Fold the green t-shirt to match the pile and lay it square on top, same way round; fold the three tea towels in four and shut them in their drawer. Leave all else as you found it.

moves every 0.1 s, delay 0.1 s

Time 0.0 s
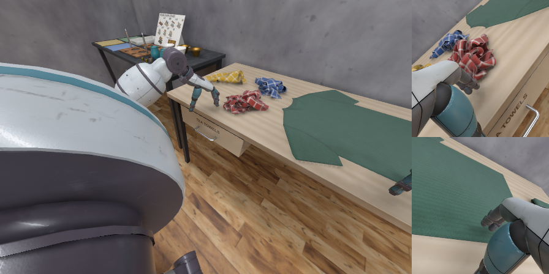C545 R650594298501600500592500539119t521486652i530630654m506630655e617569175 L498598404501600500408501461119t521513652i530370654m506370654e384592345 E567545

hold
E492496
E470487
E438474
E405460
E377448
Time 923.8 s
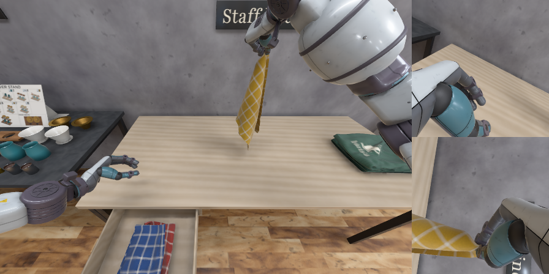C540 R558521409560559554433500574000t518556651i531565656m503561655e624548311 L423619341577554536543500409030t521467653i530417654m506416654e327540221 E500540

hold
hold
hold
hold
hold
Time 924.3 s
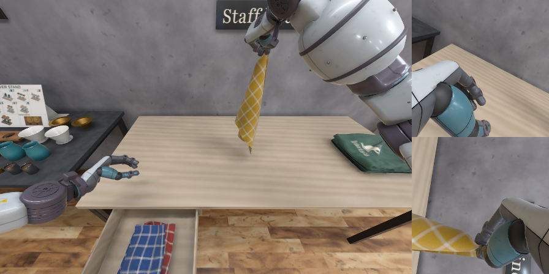C540 R558521409560559554433500574000t518557651i531565656m503561655e624548311 L423619341577553536543500409030t521467653i530417654m506416654e327540221 E500540

hold
hold
hold
hold
hold
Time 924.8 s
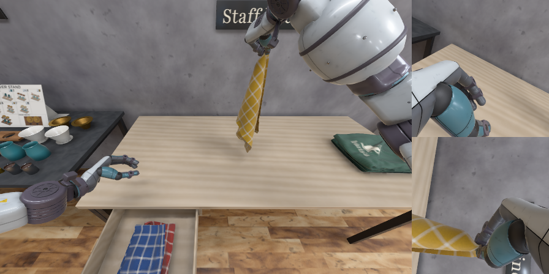C540 R558521409560559554433500574000t518557651i531565656m503561655e624548311 L423619341577553536543500409030t521467653i530417654m506416654e327540221 E500540

hold
hold
hold
hold
hold
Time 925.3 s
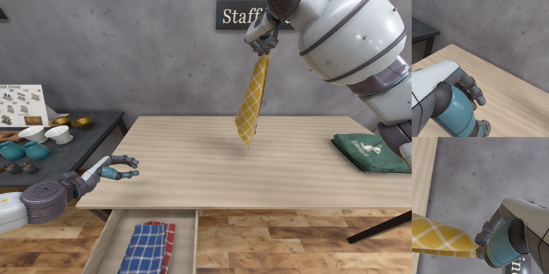C540 R558521409560559554433500574000t518557651i531565656m503561655e624548311 L423619341577553536543500409030t521467653i530417654m506416654e327540221 E500540

hold
hold
hold
hold
hold
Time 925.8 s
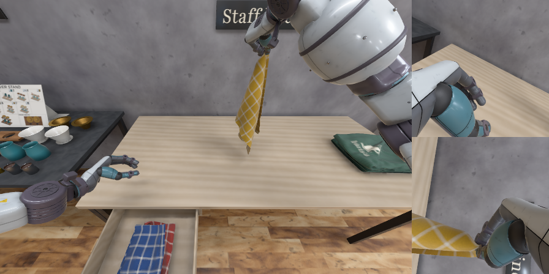C540 R558521409560559554433500574000t518557651i531565656m503561655e624548311 L423619341577553536543500409030t521467653i530417654m506416654e327540221 E500540

hold
hold
hold
hold
hold
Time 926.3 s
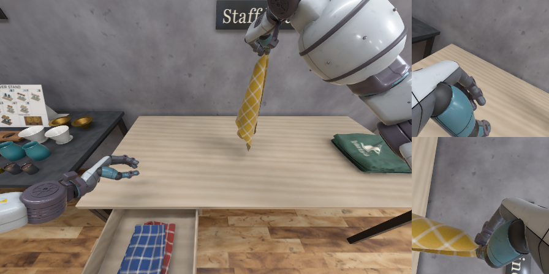C540 R558521409560559554433500574000t518557651i531565656m503561655e624548311 L423619341577553536543500409030t521467653i530417654m506416654e327540221 E500540

hold
hold
hold
hold
hold
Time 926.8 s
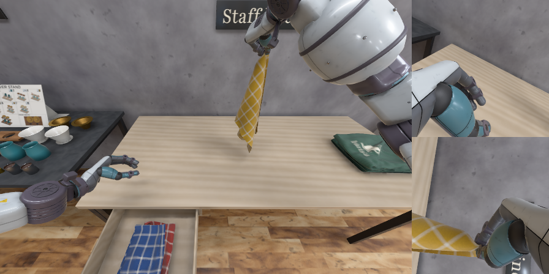C540 R558521409560559554433500574000t518557651i531565656m503561655e624548311 L423619341577553536543500409030t521467653i530417654m506416654e327540221 E500540

hold
hold
hold
hold
hold
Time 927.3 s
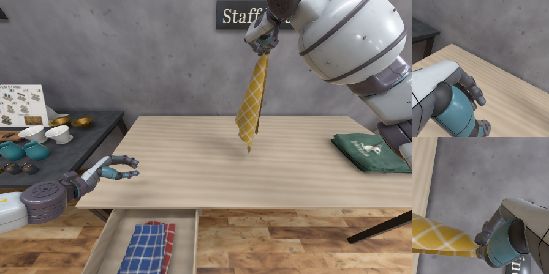C540 R558521409560559554433500574000t518557651i531565656m503561655e624548311 L423619341577553536543500409030t521467653i530417654m506416654e327540221 E500540

hold
hold
hold
hold
hold
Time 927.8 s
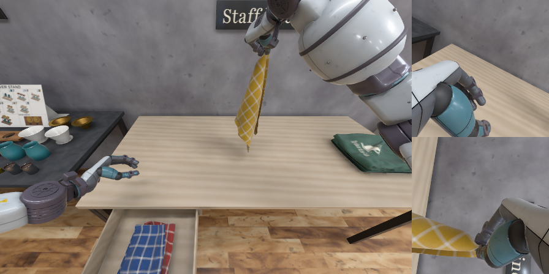C540 R558521409560559554433500574000t518557651i531565656m503561655e624548311 L423619341577553536543500409030t521467653i530417654m506416654e327540221 E500540

R500506501
R500514501500500499500
R500522501
R498525500e506510495
R494528497
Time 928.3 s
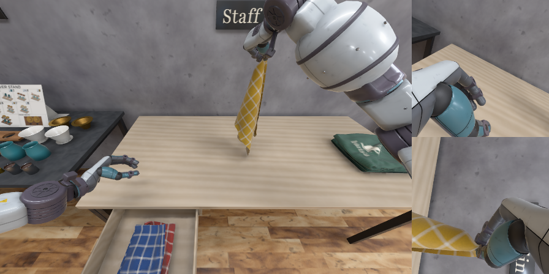C540 R558529409560559554433500574000t518556651i531565656m503561655e626552309 L423619341577554536542500409030t521467653i530417654m506416654e327539221 E500540

R489529493
R483528490
R480526489
R478525489 L500500500
R479523489
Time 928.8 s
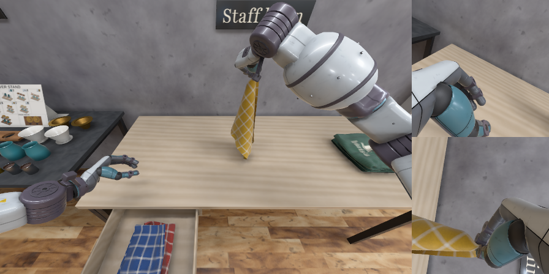C540 R549543404560559555433500574000t518556651i531565656m503561655e625559309 L423618341577554536543500409030t521467653i530417654m506416654e327539221 E500540

R479522489
R477521489
R475521488
R474520488e487508507
R474518488e486506507
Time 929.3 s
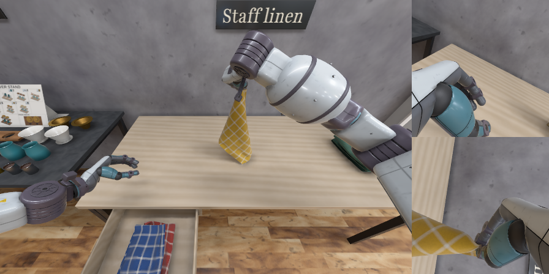C540 R536555398560559554433500574000t518556651i531565656m503561655e619565312 L423618341577554536543500409030t521467653i530417654m506416654e327539221 E500540

R473517487
R473516487
R473515488
R474513488
R473513487
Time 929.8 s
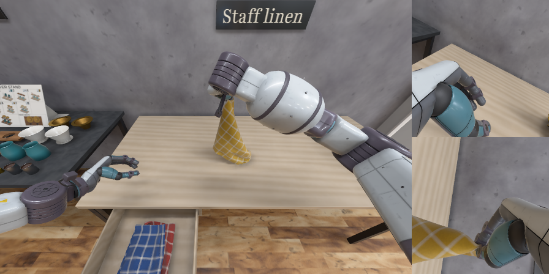C540 R522564391560559554433500574000t518557651i531565656m503561655e610571316 L423619341577554536543500409030t521467653i530417654m506416654e327540221 E500540

R472513486
R472512486500501499500e478504510
R471511487e478503510
R471510487500500500500
R474509487
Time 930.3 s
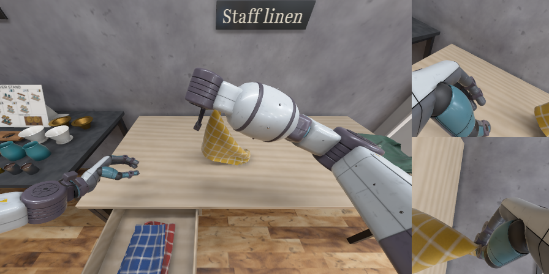C540 R507570384560558554433500574000t518557651i531565656m503561655e598574321 L423619341577554536543500409030t521467653i530417654m506416654e327540221 E500540

R477507488
R482505491
R488503495
R494501497
hold
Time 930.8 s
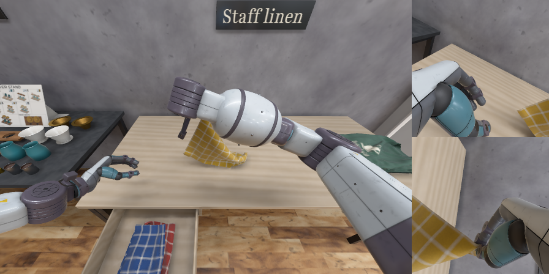C540 R498573380560558554433500574000t518557651i531565656m503561655e591576323 L423619341577553536543500409030t521467653i530417654m506416654e327540221 E500540

hold
hold
hold
hold
hold
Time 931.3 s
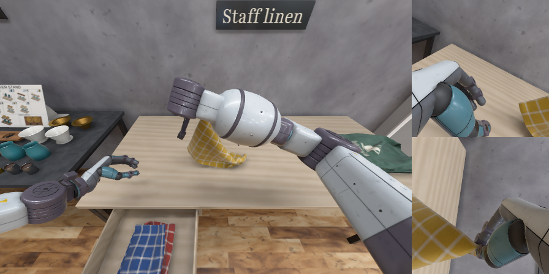C540 R498573380560559554433500574000t518557651i531565656m503561655e591576323 L423619341577553536543500409030t521467653i530417654m506416654e327540221 E500540

hold
hold
hold
hold
hold
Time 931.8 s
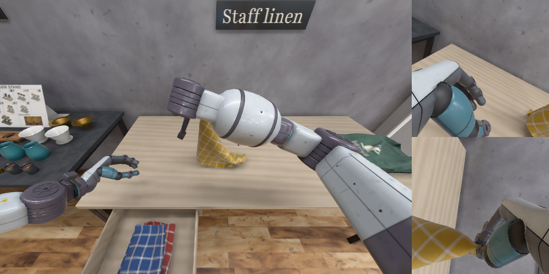C540 R498573380560559554433500574000t518557651i531565656m503561655e591576323 L423619341577553536543500409030t521467653i530417654m506416654e327540221 E500540

hold
hold
hold
hold
hold
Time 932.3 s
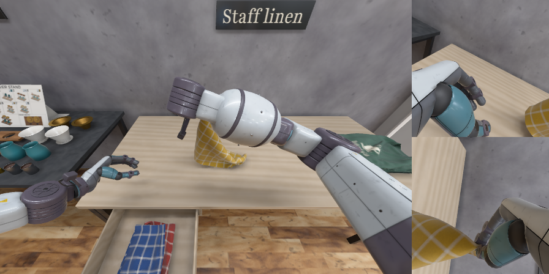C540 R498573380560559554433500574000t518557651i531565656m503561655e591576323 L423619341577553536543500409030t521467653i530417654m506416654e327540221 E500540

hold
hold
hold
hold
hold
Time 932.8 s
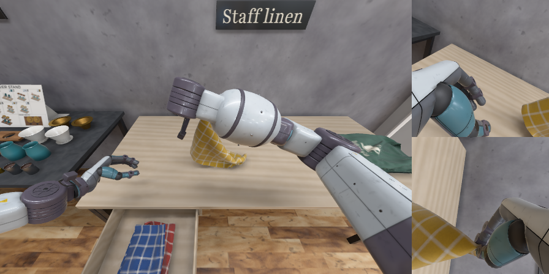C540 R498573380560559554433500574000t518557651i531565656m503561655e591576323 L423619341577553536543500409030t521467653i530417654m506416654e327540221 E500540

hold
hold
hold
hold
hold
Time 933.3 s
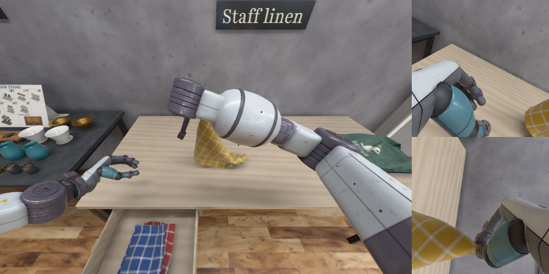C540 R498573380560559554433500574000t518557651i531565656m503561655e591576323 L423619341577553536543500409030t521467653i530417654m506416654e327540221 E500540

hold
hold
hold
hold
Le499504497
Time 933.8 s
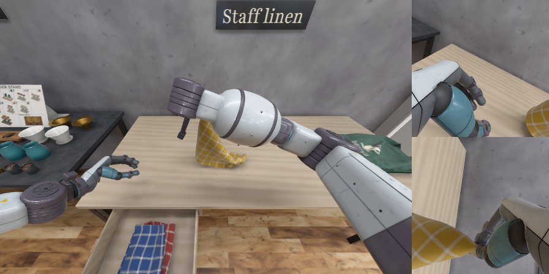C540 R498573380560559554433500574000t518557651i531565656m503561655e591576323 L423619341577553536543500409030t521467653i530417654m506416654e327540221 E500540

hold
hold
L500499500
hold
Re500500499 Le500504497
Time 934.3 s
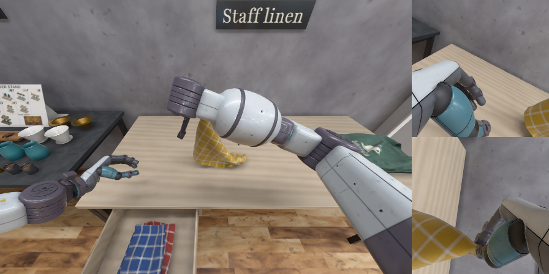C540 R498572380560559554433500574000t518557651i531565656m503561655e590576323 L423618341577553536542500409030t521467653i530417654m506416654e327540220 E500540

hold
hold
R500501500
hold
Re500501500 Le500504497
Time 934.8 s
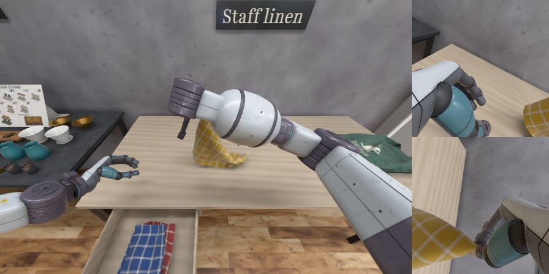C540 R498573380560559554433500574000t518557651i531565656m503561655e591576323 L423619341577553536542500409030t521467653i530417654m506416654e327542220 E500540

Re501497501
hold
hold
hold
hold
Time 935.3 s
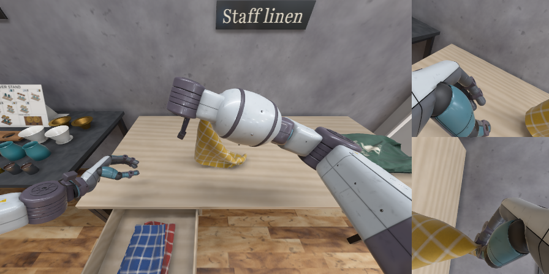C540 R498572380560558554433500574000t518557651i531565656m503561655e591575323 L423618341577553536542500409030t521467653i530417654m506416654e327543219 E500540

Re499500500 Le500504498
hold
hold
hold
hold
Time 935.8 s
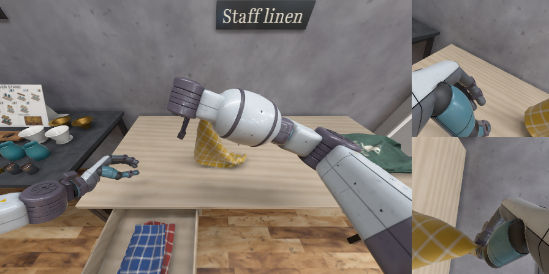C540 R498572380560559554433500574000t518557651i531565656m503561655e591575323 L423618341577553536542500409030t521467653i530417654m506416654e327544218 E500540

hold
Re500500500 Le500504497
hold
hold
hold
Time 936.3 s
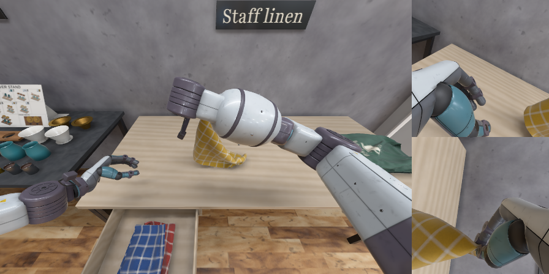C540 R498572380560559554433500574000t518557651i531565656m503561655e591575323 L423618341577553536542500409030t521467653i530417654m506416654e327545217 E500540

hold
Re501500500 Le500504498
hold
hold
hold
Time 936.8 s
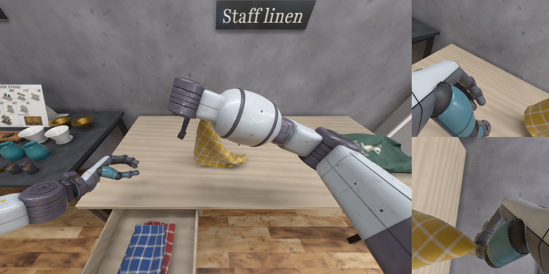C540 R498572380560559554433500574000t518557651i531565656m503561655e591575323 L423618341577553536542500409030t521467653i530417654m506416654e327546217 E500540

Le501503497
R499500500 L500500501500500499500
R497501498502499498500 L499501504500501499500
R495500496504498497500 L497502506499503499500
R493502493504497496500 L496504509498505498500
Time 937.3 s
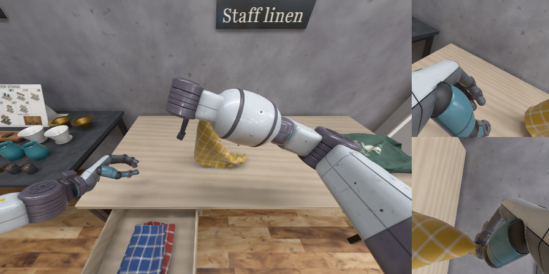C540 R497572379561556557432500573000t518557651i531565656m503561655e590575324 L423618342578553534541499409030t521467653i530417654m506416654e327546217 E500540

R491502492505497495500 L495504513498506498500
R490503491507496494500 L495504515498507497500
R490503490507495493500 L496505515498507497500
R491503489507496494500 L496504514498507498500
R492502490506496494500 L497504513498507498500e501497519
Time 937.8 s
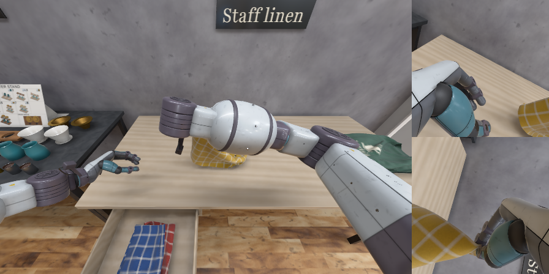C540 R492573374561542567427499568000t518557651i531565656m503561655e589574324 L421621349584550522528494404030t521467653i530417654m506416654e327546224 E500540

R492503489506496494500 L498504514497507498500e501493523
R492503488507496494500 L499503516498507498500e502492524
R492506487507495494500 L499508516498508498500
R493502487507494494500 L501504517499508497500
R494503486507494494500 L502506515500508498500
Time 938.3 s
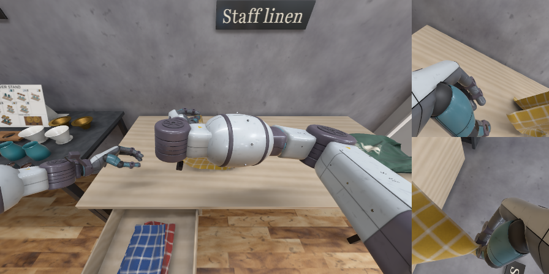C540 R488574368559526577421499561000t518557651i531565656m503561655e588573325 L421623357588546508514489402030t521467653i530417654m506416654e329545237 E500540

R495503485508494495500 L502504516502509498500
R495503485508494496500e504495500 L502504516503510499500
R495503485507493495500 L503505516503510499500
R495503486507493495500 L504505516503509499500
R495504485507494496500 L504505516503509498500
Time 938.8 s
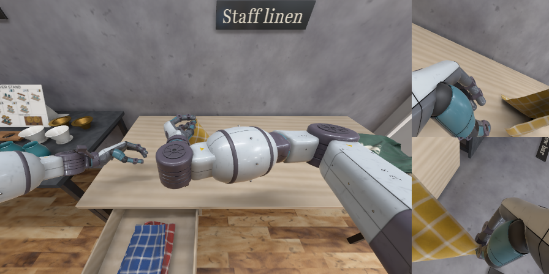C540 R485575361550510586414499551000t518557651i531565656m503561655e590571325 L422626365590544494496494400030t521467653i530417654m506416654e332546252 E500540

R495504485507494496500 L504504516503510498500
R495503485507493495500 L504504517503510499500
R496503486507494496500 L505504516502509499500
R496503487506495497500e502496501 L505504514502508499500
R496503489505496497500 L504503511502506499500
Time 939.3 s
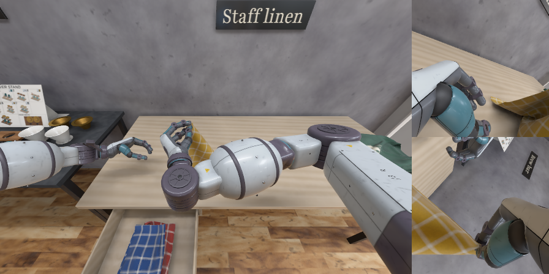C540 R482577353541496591409499541000t518557651i531565656m503561655e591571324 L424628372588542480478499402030t521467653i530417654m506416654e338549267 E500540

R497501492504497497500 L503501508502504499500
R498501495502498498500 L501501504
L501500501500501500500
hold
hold
